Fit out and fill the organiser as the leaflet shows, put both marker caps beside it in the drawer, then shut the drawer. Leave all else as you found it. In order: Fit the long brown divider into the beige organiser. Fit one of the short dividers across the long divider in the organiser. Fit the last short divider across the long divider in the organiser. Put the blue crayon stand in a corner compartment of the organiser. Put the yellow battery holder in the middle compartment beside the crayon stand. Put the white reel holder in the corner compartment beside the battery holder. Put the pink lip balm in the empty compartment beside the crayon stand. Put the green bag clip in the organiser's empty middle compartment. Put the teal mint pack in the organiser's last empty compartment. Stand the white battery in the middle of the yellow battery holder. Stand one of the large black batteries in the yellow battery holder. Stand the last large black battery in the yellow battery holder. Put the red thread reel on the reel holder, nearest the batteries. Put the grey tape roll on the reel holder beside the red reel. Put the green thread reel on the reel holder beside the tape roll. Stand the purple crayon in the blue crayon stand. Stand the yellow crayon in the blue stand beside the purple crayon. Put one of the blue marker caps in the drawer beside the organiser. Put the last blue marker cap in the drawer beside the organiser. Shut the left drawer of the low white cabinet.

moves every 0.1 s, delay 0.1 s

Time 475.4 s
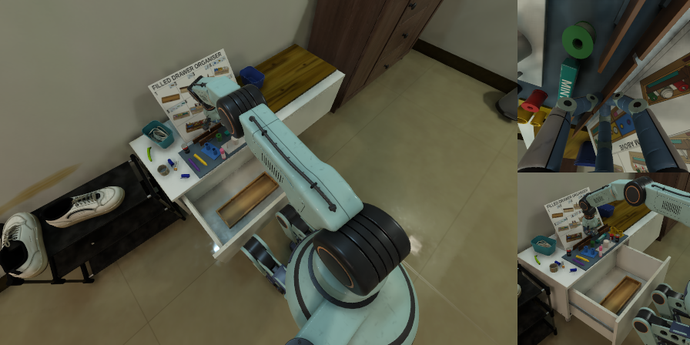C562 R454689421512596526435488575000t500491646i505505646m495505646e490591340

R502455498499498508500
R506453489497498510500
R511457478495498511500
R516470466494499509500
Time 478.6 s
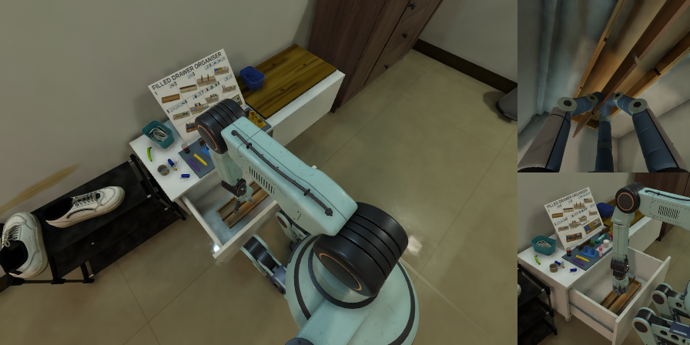C562 R486742342517598515434500575000t500491646i505505646m495505646e479595330

hold
hold
hold
R500501500
R501503501
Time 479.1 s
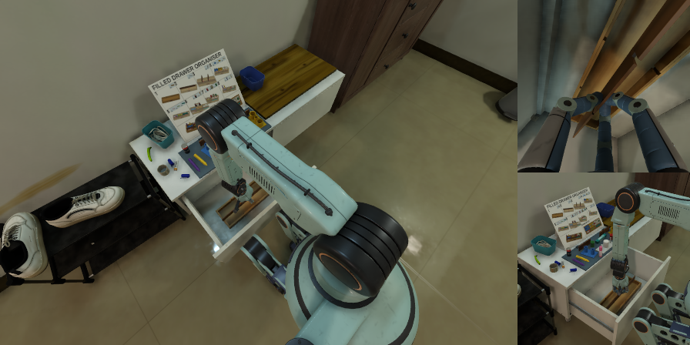C562 R486742343517598515434500575000t500491646i505505646m495505646e479594330

R502504502500501500500
R502504503500502500500
R501504502
hold
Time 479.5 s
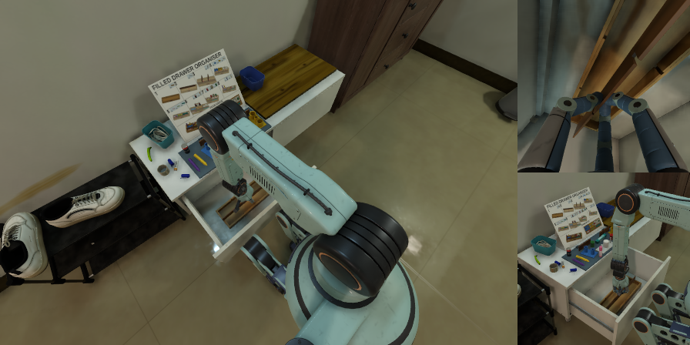C562 R487744343517598514435500576000t500491646i505505646m495505646e479596331

hold
hold
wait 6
R500502500
R501503500
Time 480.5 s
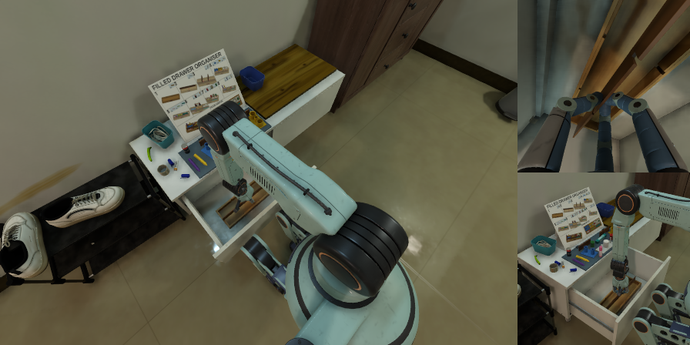C562 R487744344517598514435500576000t500491646i505505646m495505646e479597331

R501504500
R500504500
R500504500
R500503500
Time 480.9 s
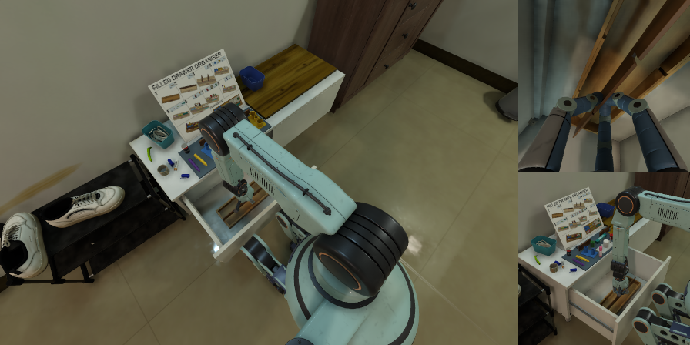C562 R487746344517598514435500576000t500491646i505505646m495505646e480598331

R500503500
R500503500
hold
hold
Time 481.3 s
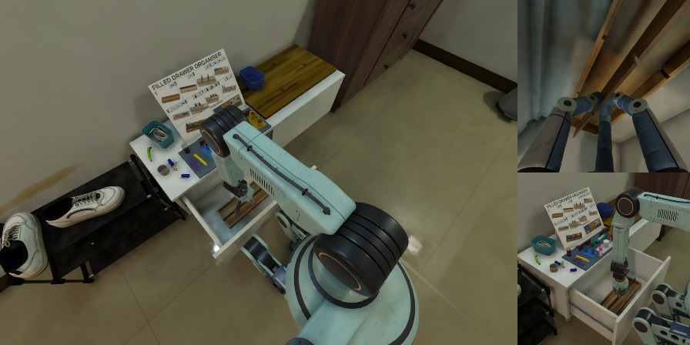C562 R487748343517597514435500576000t500491646i505505646m495505646e480600331

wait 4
R500501500
R501502501
R501503501
hold
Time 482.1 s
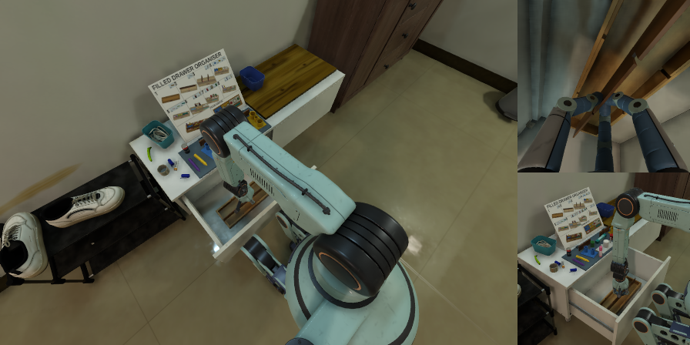C562 R487748344517597514435500576000t500491646i505505646m495505646e480600331

R500502500
hold
R500501500
R500501501
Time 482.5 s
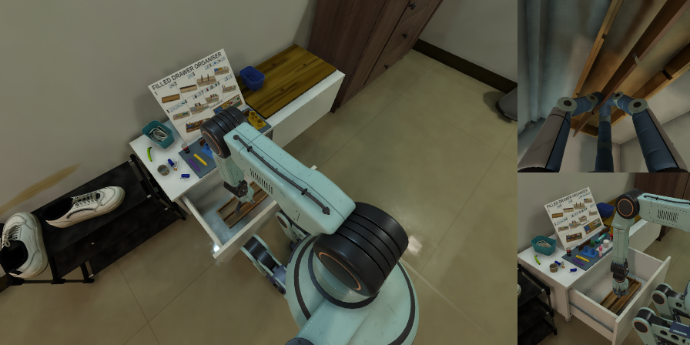C562 R487749344517598514435500576000t500491646i505505645m495505646e480601331

R499501501
R499501501
hold
R499502500501500500500
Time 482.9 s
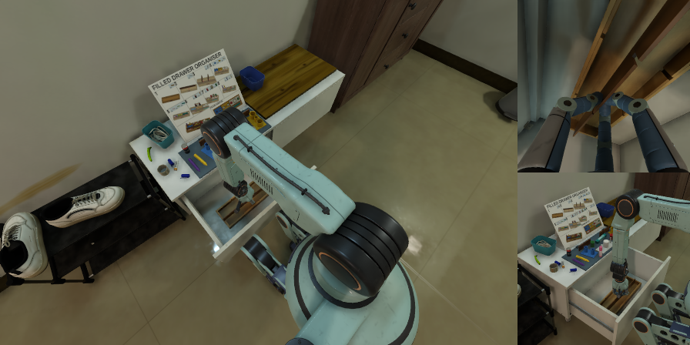C562 R487749344517598514435500576000t500491646i505505645m495505646e480602331

R499505500501500499500
R499506500
R499505500501500499500
R500500500500500500500
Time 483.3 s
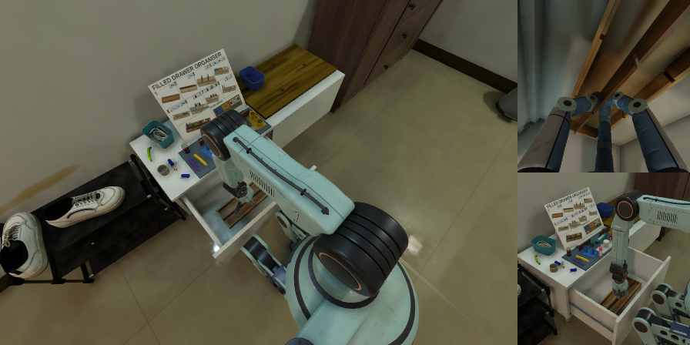C562 R487751344518597515435500576000t500491646i505505645m495505646e479603331

R500500500500500500500
hold
hold
hold
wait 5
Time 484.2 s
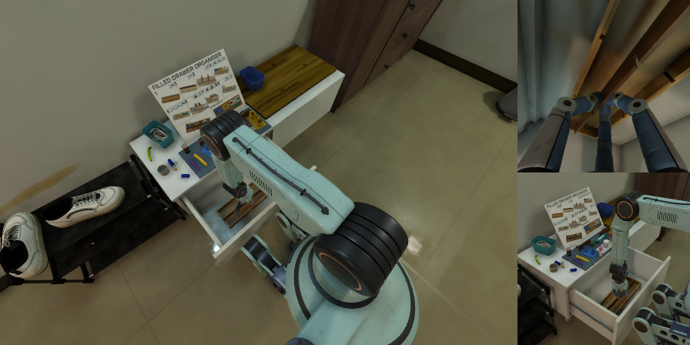C562 R487751344518597515435500576000t500491646i505505645m495505646e479603330

hold
R500500501
hold
R501501501
hold
R501502501
hold
R501503501
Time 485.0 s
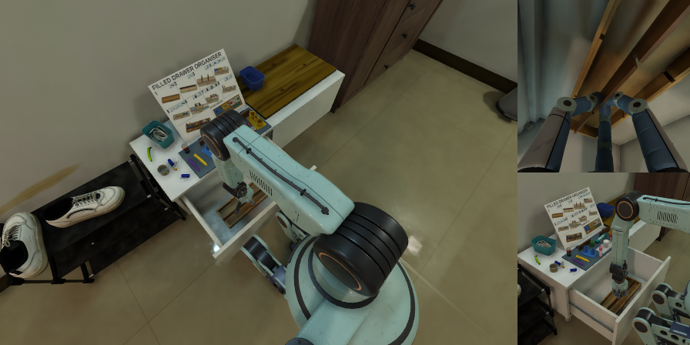C562 R487751344518597515435500576000t500491646i505505645m495505646e479603331

R501503500
R500500500
R500500501t500522486
R500501501
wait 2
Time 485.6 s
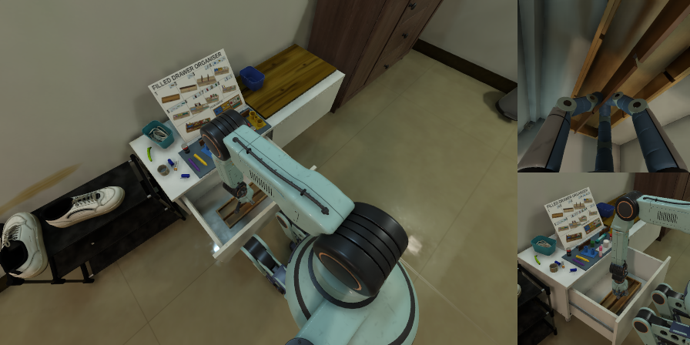C562 R487751344518597515435500576000t500491646i505505645m495505646e479603331

hold
R500501501
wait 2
R500500501
R500498501
R500496501
R500494501
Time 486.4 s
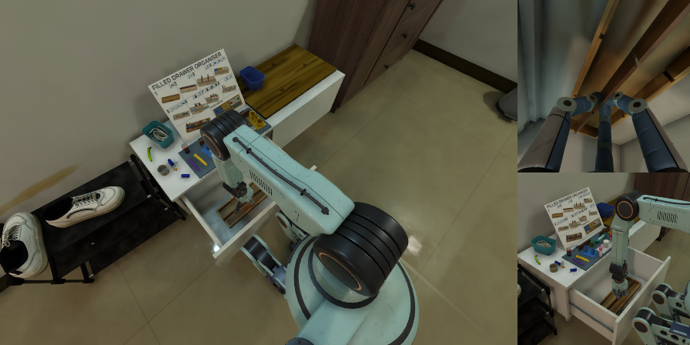C562 R487750344518597515435500576000t500491646i505505645m495505646e479603331

R500494500
R500494500
R500494500
R500494500
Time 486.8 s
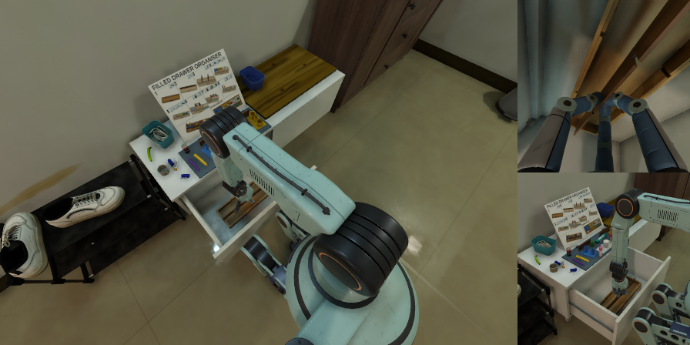C562 R487748345518597515435500576000t500491646i505505645m495505646e479600331

R500495500
R500495500
R500495499
R500494499
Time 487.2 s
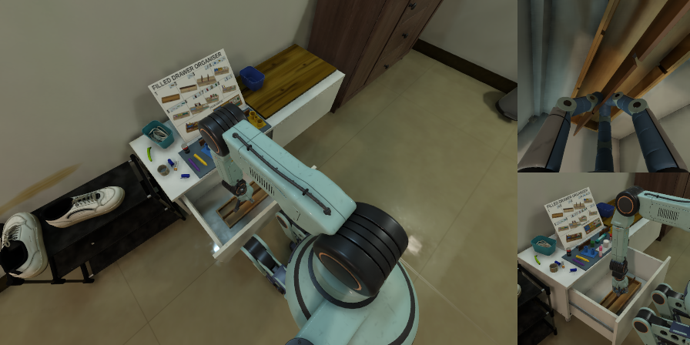C562 R487745345518597515435500576000t500491646i505505645m495505646e479598331

hold
R500500500
R500502499500501500500
R500502499
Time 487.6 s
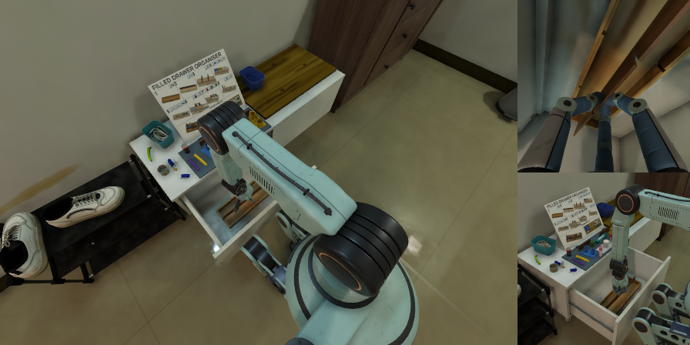C562 R487744344518597515435500576000t500491646i505505645m495505646e479597331

R500502499
hold
hold
hold
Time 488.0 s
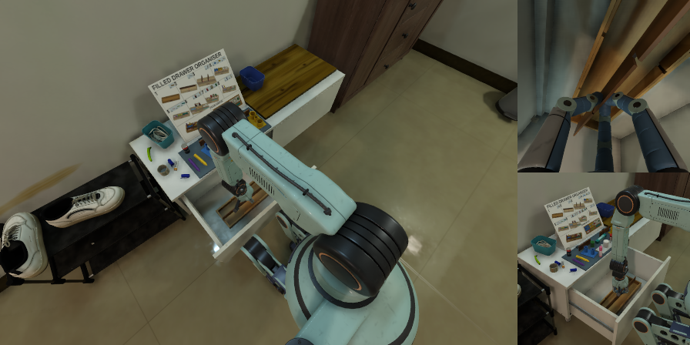C562 R487745344519597515436500577000t500491646i505505645m495505646e479597331

hold
hold
hold
hold
R500501501
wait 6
R500499500
R500498500
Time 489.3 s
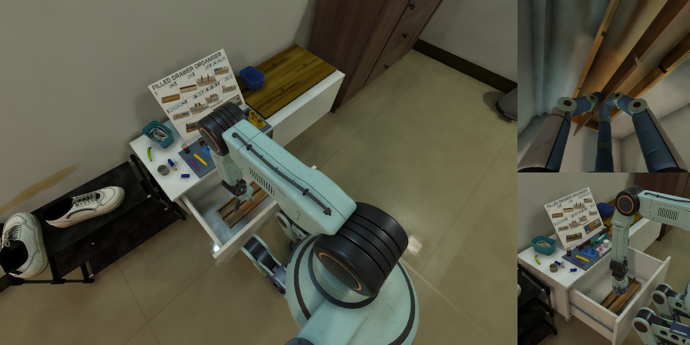C562 R487745344519597515436500577000t500491646i505505645m495505646e479598331

R500498499
R500499498501500500500
R500500498
hold
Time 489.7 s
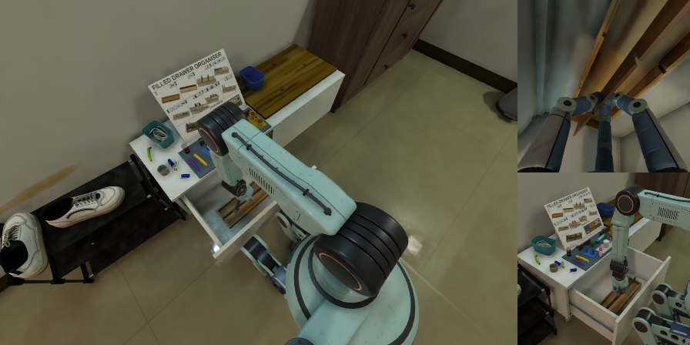C562 R487744344519597516436500577000t500491646i505505645m495505646e479597330

hold
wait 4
R499501500
R499503500
R500504500
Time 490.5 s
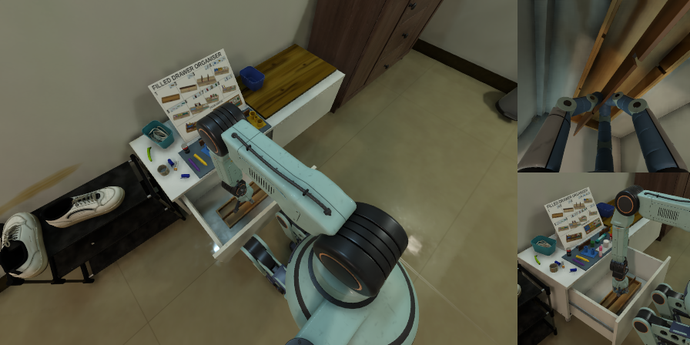C562 R487745344519597516436500577000t500491646i505505645m495505646e479597330

R500503500
R500503500
R500504500
R500504500
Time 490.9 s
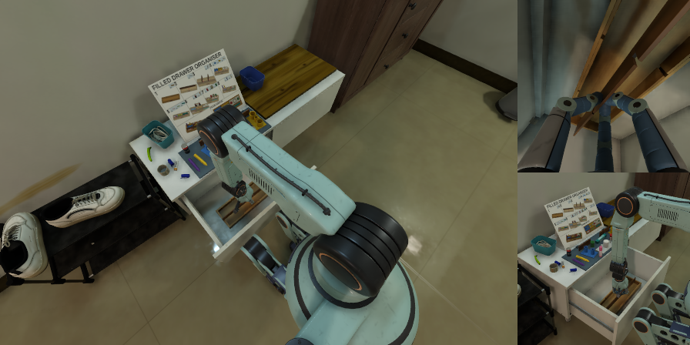C562 R487746344519597516436500577000t500491646i505505645m495505646e479599330

R500503500
hold
hold
hold
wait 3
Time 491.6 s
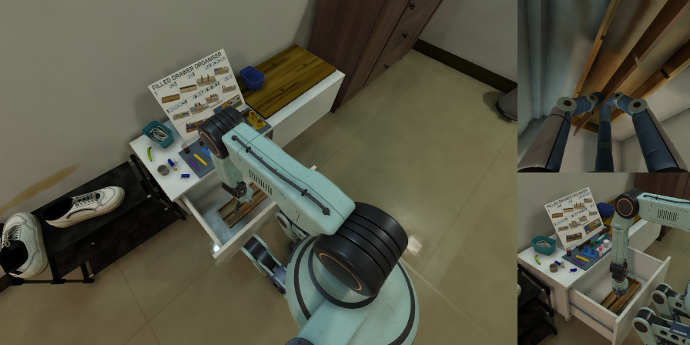C562 R487748344519597516436500577000t500491646i505505645m495505646e479600330

R501502501
R501503501
R501503501
R501502500
R501502500
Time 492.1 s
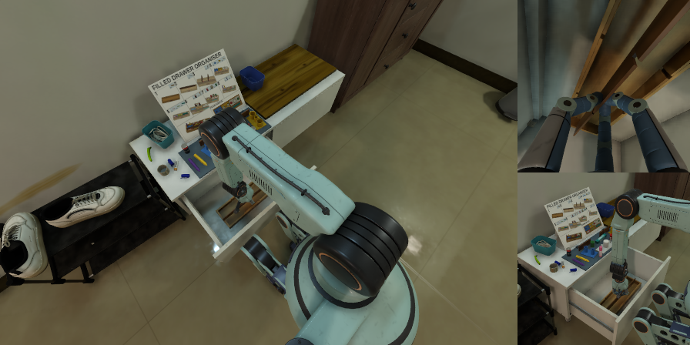C562 R487749344519597516436500577000t500491646i505505645m495505646e479601330

hold
R500501500
R501501499
R501501499
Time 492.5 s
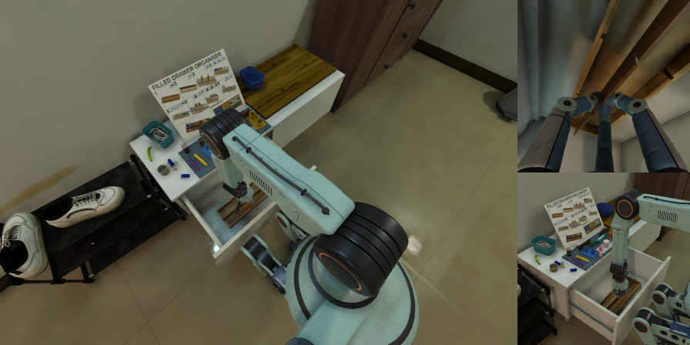C562 R487749344519597516436500577000t500491646i505505645m495505646e479602330

hold
R501501500
R500503500500499499500
R500505500
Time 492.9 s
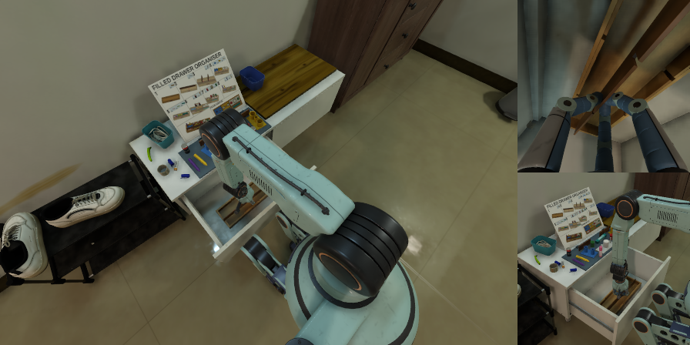C562 R487749344518597516436500577000t500491646i505505645m495505646e479602330

R499505500501500499500
R499505500
R499507500501500499500
R500500500500500500500
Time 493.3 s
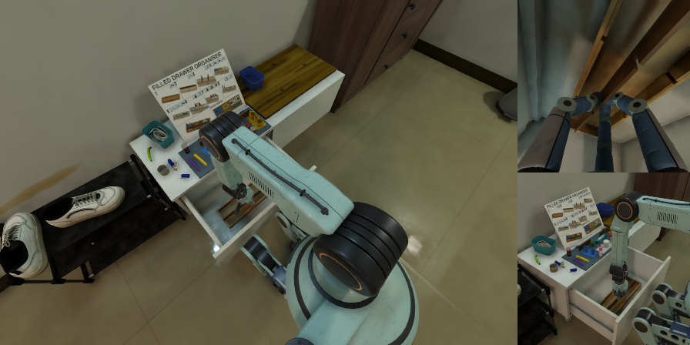C562 R487751344520597517436500576000t500491646i505505645m495505646e478604330

hold
hold
hold
hold
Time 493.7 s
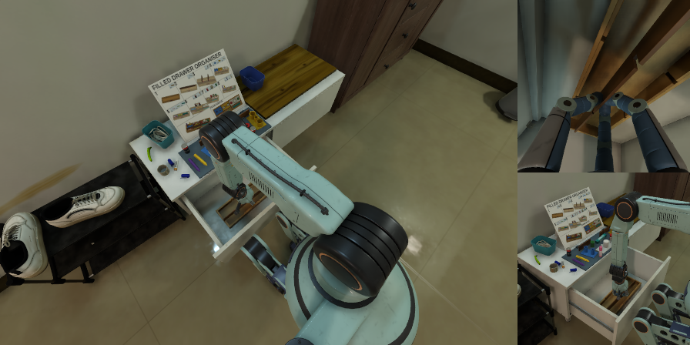C562 R487751344520597517436500576000t500491646i505505645m495505646e479603330

R500500500
R500500500500500499500
hold
hold
hold
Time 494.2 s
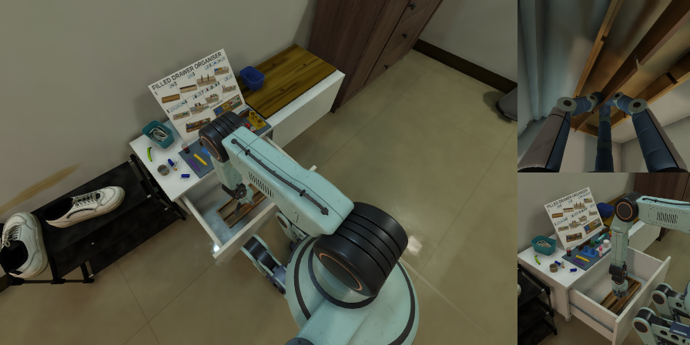C562 R487751344521596517436500576000t500491646i505505645m495505646e478604330

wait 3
R500499500
R500497500
R500495500
R500494500
R500494500
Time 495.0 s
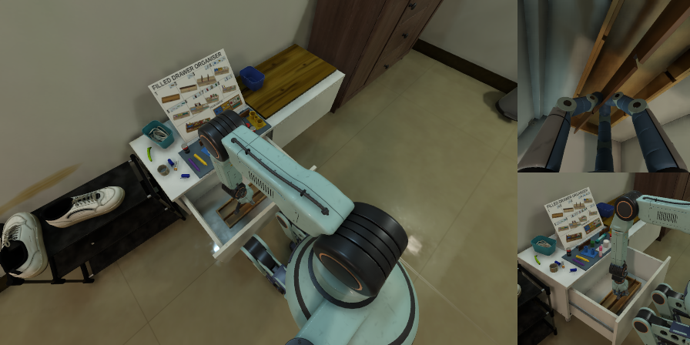C562 R487749344521596517436500576000t500491646i505505645m495505646e478602330

R500495500
R501495500
R500495500
R500495500
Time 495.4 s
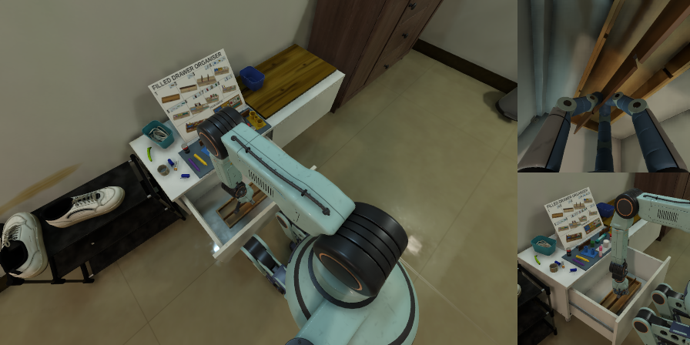C562 R487747344521596517435500576000t500491646i505505645m495505646e478600330

R500494500
R500494500
R500495500
hold
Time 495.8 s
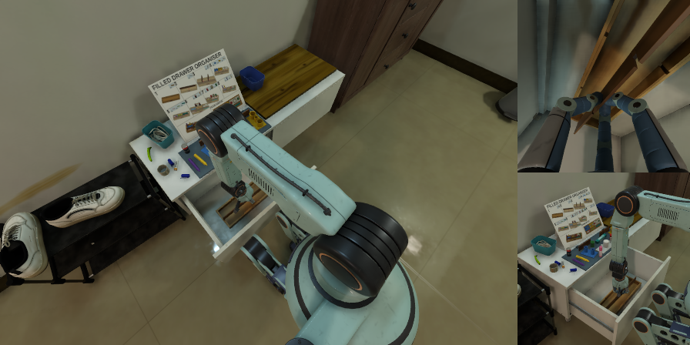C562 R487744344521596517436500576000t500491646i505505645m495505646e478598330

R499501500500499500500
R498502500
hold
hold
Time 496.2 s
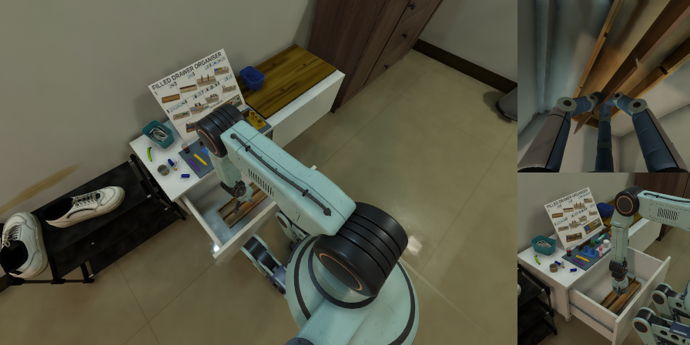C562 R487745344520596517435500576000t500491646i505505645m495505646e478597330

hold
R500501500500500501500
hold
hold
hold
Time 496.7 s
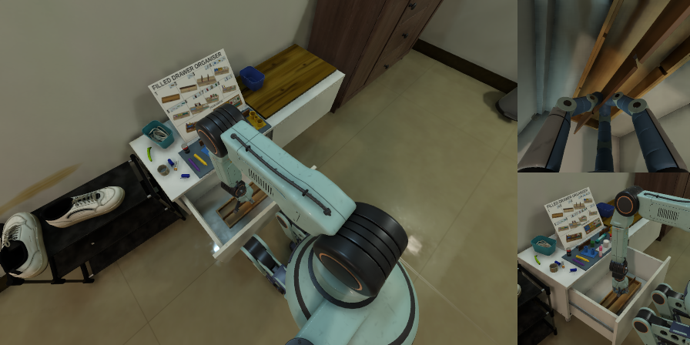C562 R487745344520597517435500576000t500491646i505505645m495505646e478598330

R500499500
hold
R500500500
R500503500
R500505500
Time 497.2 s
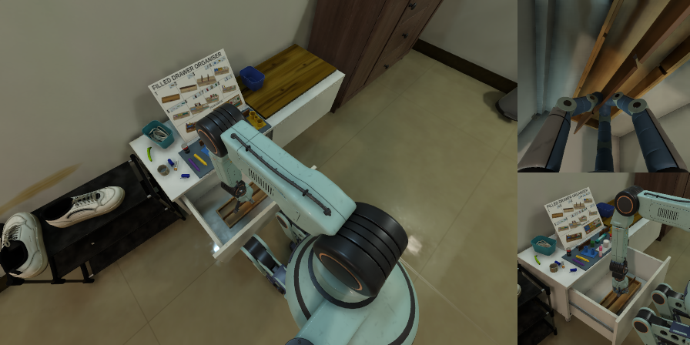C562 R487745344520597517435500576000t500491646i505505645m495505646e478597330

R500505500
R501505499
R500505500
R500503500
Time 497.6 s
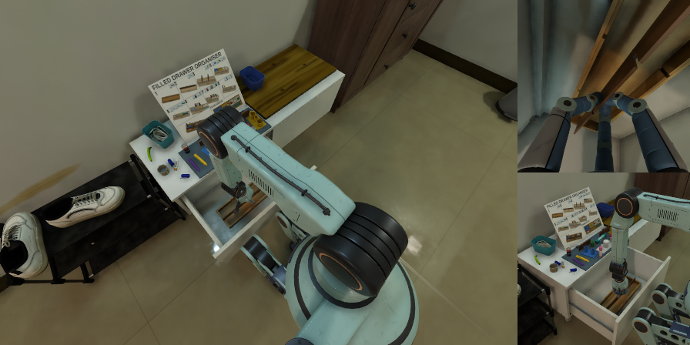C562 R487747343520597517435500576000t500491646i505505645m495505646e478600330

R500501500
hold
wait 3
R500501500
R501503501
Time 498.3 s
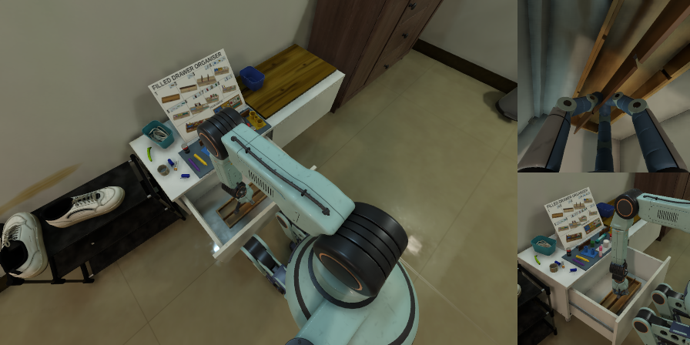C562 R487748344520597517435500576000t500491646i505505645m495505646e478600330

R501504501
R501504501
R501504501
hold
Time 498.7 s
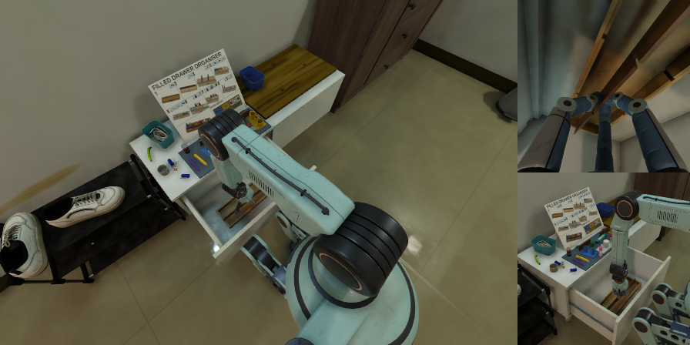C562 R487749344520597517435500576000t500491646i505505645m495505646e479602330

R500501500
R499501500
hold
R499501501
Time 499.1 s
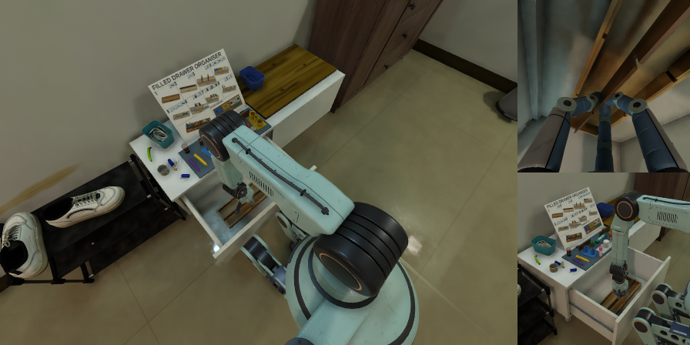C562 R487750344520597517435500576000t500491646i505505645m495505646e479603330

hold
R500501501
R499502500501500499500
R499504500
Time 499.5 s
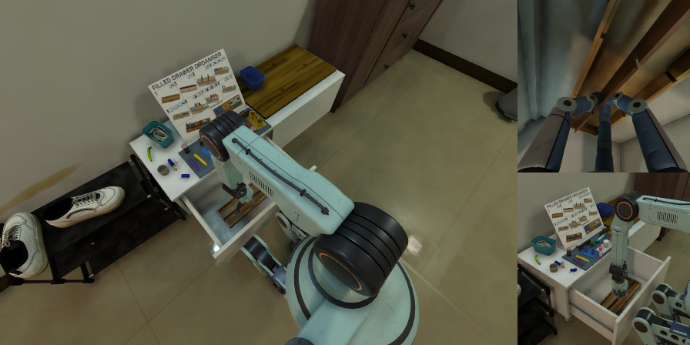C562 R487751344520597517435500576000t500491646i505505645m495505646e479603330

R499505499501500499500
R500500500500500500500
hold
hold
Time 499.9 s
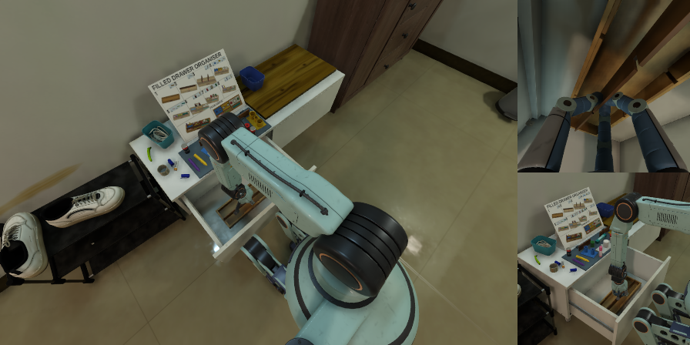C562 R487751344521596518435500576000t500491646i505504645m495505646e478604329

hold
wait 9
R500501501
R500502501
hold
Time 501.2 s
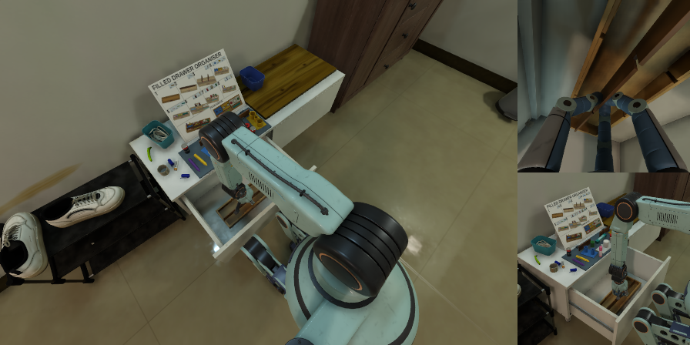C562 R487751345521596518435500576000t500491646i505504645m495505646e478604330

R500503500
hold
R501503500
R501504500
R501504499
R500500500
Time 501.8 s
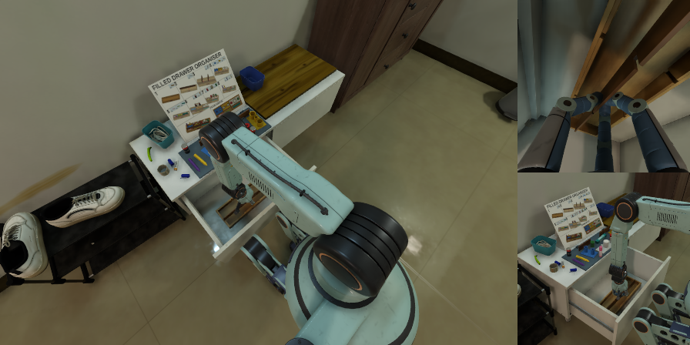C562 R487751345520596518435500576000t500491646i505504645m495505646e478604330

R501500500
hold
R501501500
hold
hold
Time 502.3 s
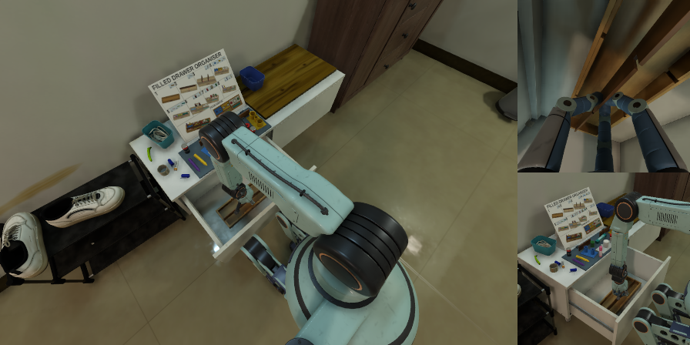C562 R487751344520596518435500576000t500491646i505505645m495505646e478604330

R501501500
hold
hold
R501501500
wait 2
R501501500
hold
R501502500
hold
R501503500
R502503500
R502503499
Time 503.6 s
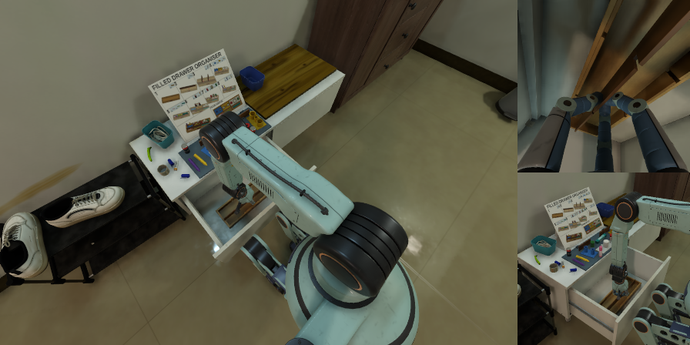C562 R487751345520596518435500576000t500491646i505505645m495505646e479604330

R502504499
hold
R500500500
hold
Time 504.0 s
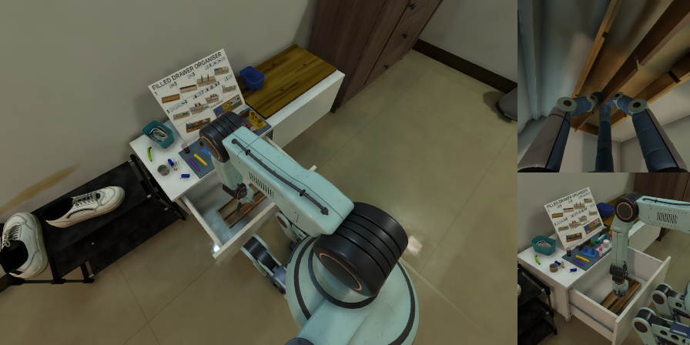C562 R488751345520596518435499576000t500491646i505505645m495505646e479604330

hold
hold
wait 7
R501501499
hold
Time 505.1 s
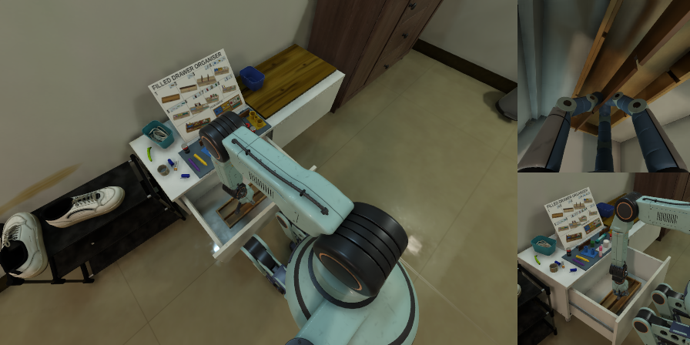C562 R488751344520596518435500576000t500491646i505505645m495505646e479604330

R501501499
R501502499
hold
R501503499
R500503500
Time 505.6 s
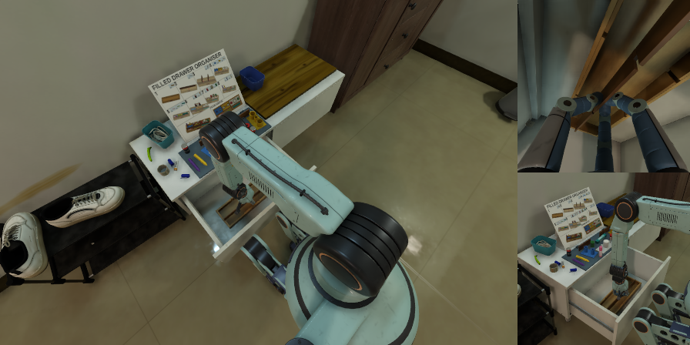C562 R488751344520596518435500576000t500491646i505505645m495505646e479604330

R500503500
R500504500
R500504500
R500500500
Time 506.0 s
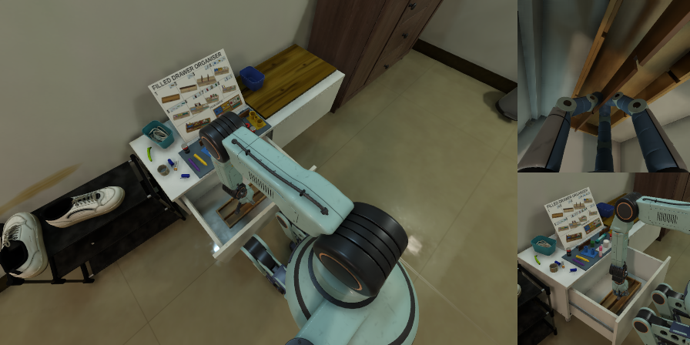C562 R487751345521596518435500576000t500491646i505505645m495505646e478604330

R500500501
hold
hold
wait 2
R501501501
